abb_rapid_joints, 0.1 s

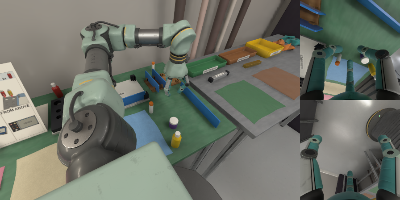R joints 107 7 70 109 24 125 -76, 265 -536 251, 0 0 -100, 0 100 0, 142, tips 0 -82 147, 71 41 147, -71 41 147. L joints 111 80 -106 115 -123 114 -39, 374 442 117, -1 1 -100, 81 -59 -1, 44, tips 0 30 147, 26 -15 146, -26 -15 146. Torso joints 339. Base. Head 62 45. Camera 63 73 526, 33 62 -71, 88 -47 0
T_ROB_R: MoveAbsJ [106.9,7.5,70.0,109.4,24.2,125.0,-75.7], vmax, fine, tool0;
T_ROB_R: g_MoveTo 142.1;
T_ROB_R: Set_thumb [0.0,-81.8,146.7];
T_ROB_R: Set_index [70.7,40.8,146.7];
T_ROB_R: Set_middle [-70.7,40.8,146.7];
T_ROB_L: MoveAbsJ [111.3,80.4,-106.2,115.2,-122.7,114.2,-39.2], vmax, fine, tool0;
T_ROB_L: g_MoveTo 43.7;
T_ROB_L: Set_thumb [0.0,30.0,146.6];
T_ROB_L: Set_index [25.9,-15.0,146.2];
T_ROB_L: Set_middle [-25.6,-14.9,146.4];
Set_torso [339.0];
Set_base [0.0,0.0,0.0];
Set_head [61.9,44.9];

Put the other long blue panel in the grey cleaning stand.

T_ROB_R: MoveAbsJ [106.8,7.5,70.1,109.5,24.3,125.0,-75.8], vmax, fine, tool0;
T_ROB_L: MoveAbsJ [109.5,73.5,-106.7,109.8,-119.6,109.4,-25.6], vmax, fine, tool0;
T_ROB_L: g_MoveTo 43.8;
T_ROB_L: Set_index [25.6,-14.8,146.3];
T_ROB_L: Set_middle [-25.2,-15.3,146.5];
Set_base [0.0,-0.1,0.0];
